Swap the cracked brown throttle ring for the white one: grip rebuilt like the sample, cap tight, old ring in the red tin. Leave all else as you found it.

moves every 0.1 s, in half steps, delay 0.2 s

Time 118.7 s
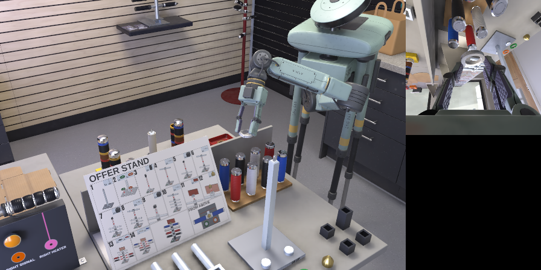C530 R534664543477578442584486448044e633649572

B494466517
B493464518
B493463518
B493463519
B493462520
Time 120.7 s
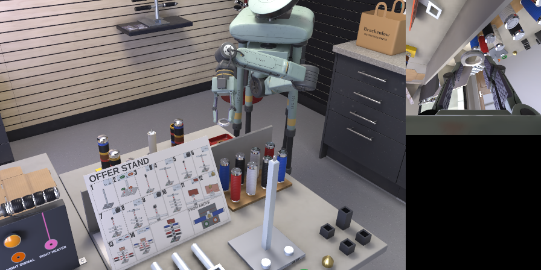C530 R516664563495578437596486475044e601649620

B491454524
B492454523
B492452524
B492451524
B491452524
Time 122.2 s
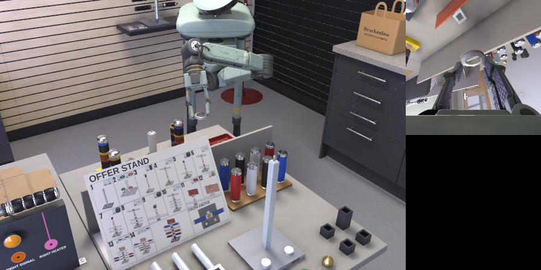C530 R494664576512578438599486502044e561649654

B491454523
B492454523
B492454524
B492455523
B492456522
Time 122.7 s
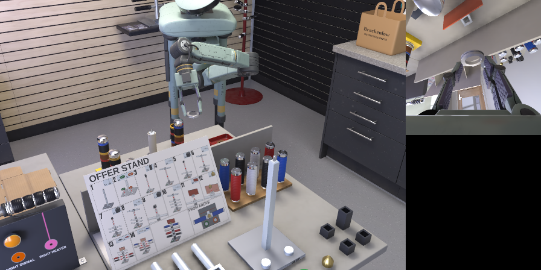C530 R487664579518578440598486511044e546649663

B492455522
B492456522
B492457522
B492457522
B492459521
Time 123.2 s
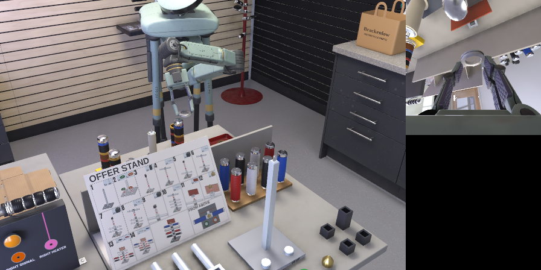C530 R479664581523578442597486519044e531649670

B493459521
B493459521
B493460520
B493461520
B493461519
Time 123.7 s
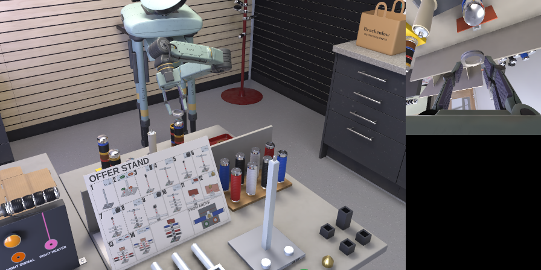C530 R472664583527578444595486527044e517649675

B493462519
B493463519
B493464519
B493465517
B494466517
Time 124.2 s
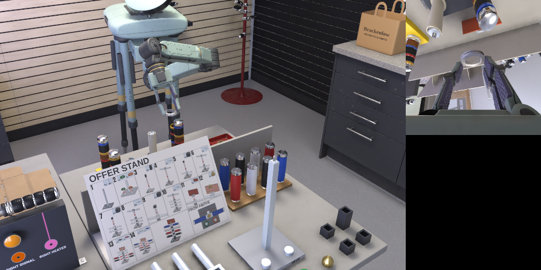C530 R466664584532578446593486534044e504649679

B494467517
B494467517
B494468516
B494470515
B495472514
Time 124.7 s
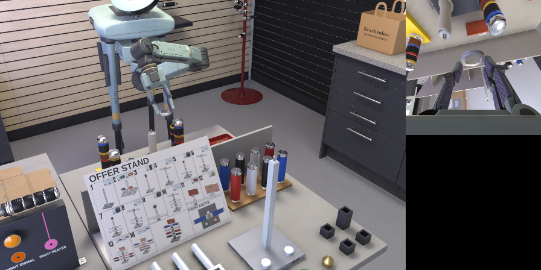C530 R460664584535578448591486540044e491649682

B495472514
B495474513
B495474513
B495476512
B496477512
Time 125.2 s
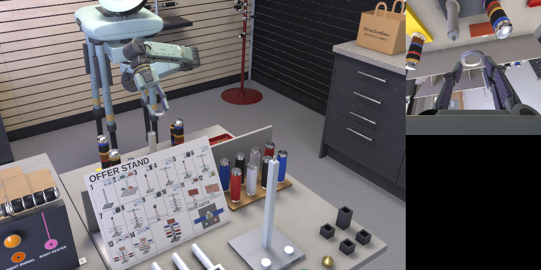C530 R455664584538578450588486545044e481649683

B496479511
B496479511
B496480510
B497482509
B497483508
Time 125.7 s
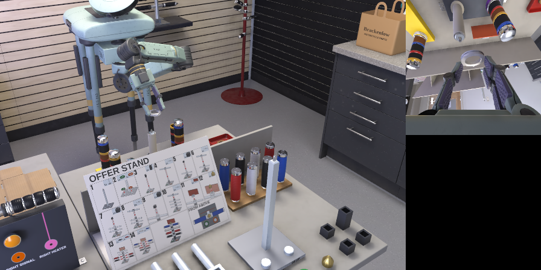C530 R451664584540578452586486549044e473649684

B497485508
B497486508
B497487507
B498488505
B498489505
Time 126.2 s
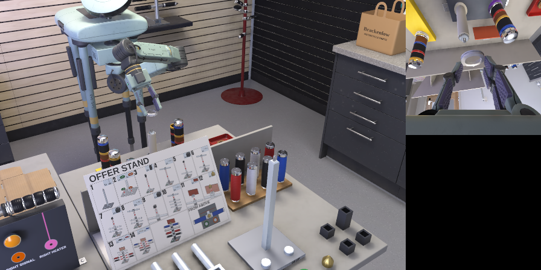C530 R448664583541578453585486551044e467649684

B498491505
B498493504
B499494503
B499495502
B499496502
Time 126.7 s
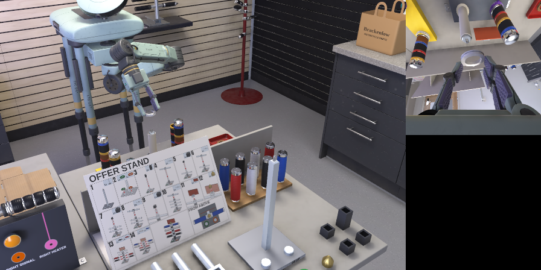C530 R446664583542578454584486553044e463648684

hold
B500499501
hold
hold
hold
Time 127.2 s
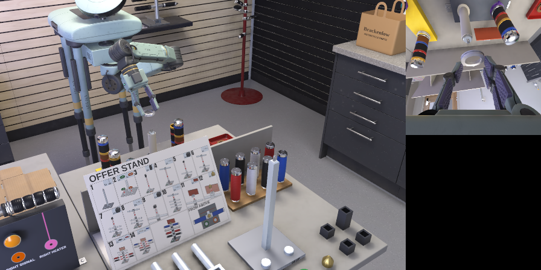C530 R446664583543578454583486553044e462648685

hold
R504518491
R507536480
R507552477500502500500
R507556480
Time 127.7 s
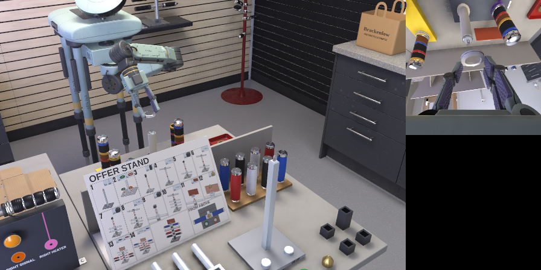C530 R446666582543578454583486554044e462649684

R504552488
R502544496
R500524500
R500508500
hold
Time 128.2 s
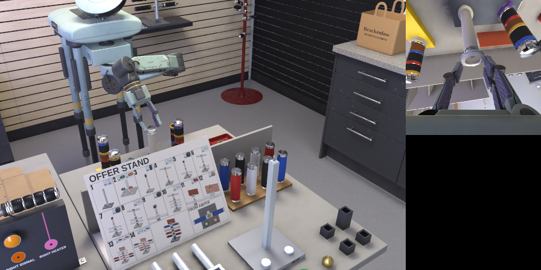C530 R448679578542578454584486553044e464655683

R500500500
R500502500
R500508500
R500516500
R500524500
R500530500
R500546500e509526499
